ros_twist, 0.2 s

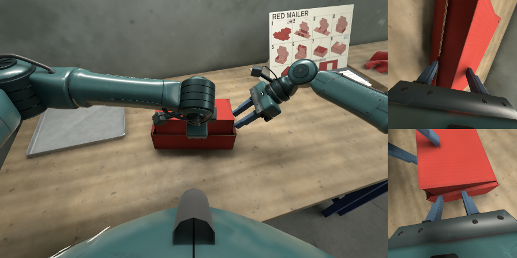R 514 -137 866, 1 65 -76, 100 -2 0, 43. L 474 -10 888, 53 -2 -85, 85 -1 53, 68. Base. Head 0 48. Camera 105 1 1268, 67 0 -74, 0 -100 0

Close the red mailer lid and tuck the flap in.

right_twist: {linear: {x: 0.000, y: 0.000, z: 0.000}, angular: {x: 0.00, y: 0.00, z: 0.00}}
right_gripper: {position: 0.044}
left_twist: {linear: {x: -0.006, y: -0.003, z: -0.066}, angular: {x: 0.00, y: 0.00, z: 0.00}}
left_gripper: {position: 0.071}
cmd_vel: {linear: {x: 0.000, y: 0.000}, angular: {z: 0.00}}
head: {pan: 0.00, tilt: 0.00}
